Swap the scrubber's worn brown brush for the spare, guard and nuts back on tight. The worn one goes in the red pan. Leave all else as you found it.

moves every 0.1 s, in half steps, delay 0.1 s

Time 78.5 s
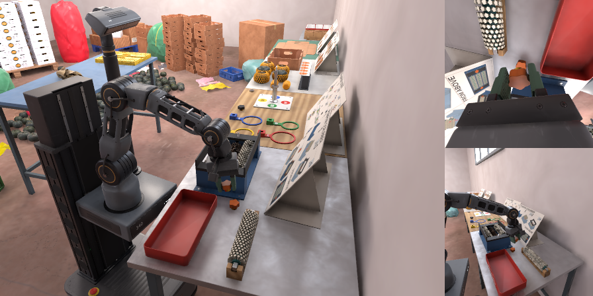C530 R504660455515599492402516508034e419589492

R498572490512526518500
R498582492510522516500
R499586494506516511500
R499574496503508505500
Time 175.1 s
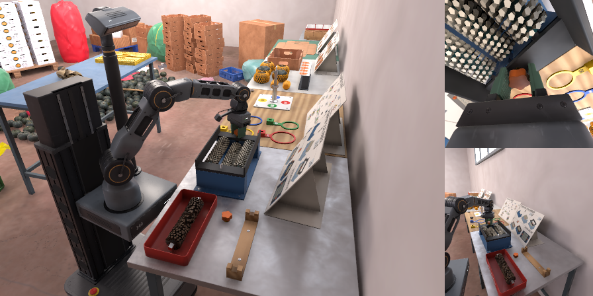C530 R518664560500600501446499584034e443602522

R501500504498608500500
R501500504498608500500
R500500502498608500500
R500500502498610500500
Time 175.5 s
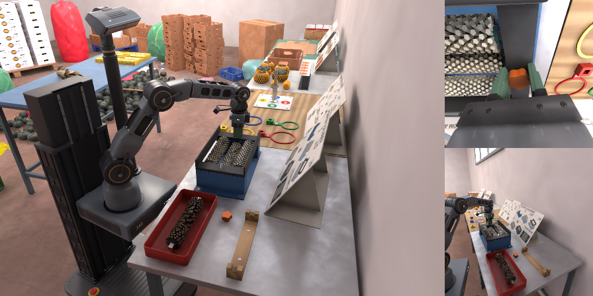C530 R518664560500600501524499597034e442602522

R500500502498610500500
R500500502498608500500
R500500502498608500500
R500500502498608502500
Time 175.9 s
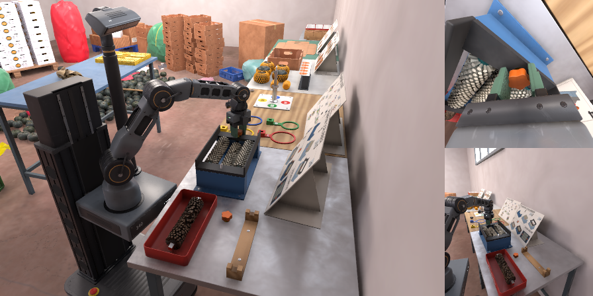C530 R518664560501600501587499549034e442602521

R500500502498608502500
R500500502498608502500
R500500502498608502500
R500500502498608502500
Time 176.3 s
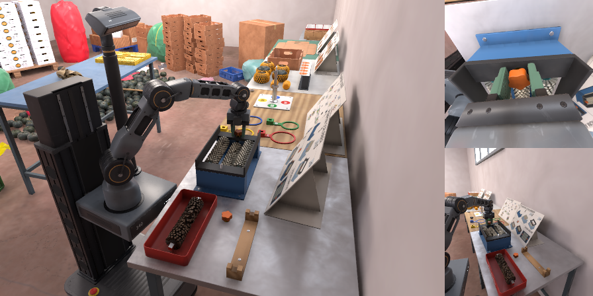C530 R518664560501600500596499472034e442602522

R500500502498602502510
R498500502500564502509
hold
hold
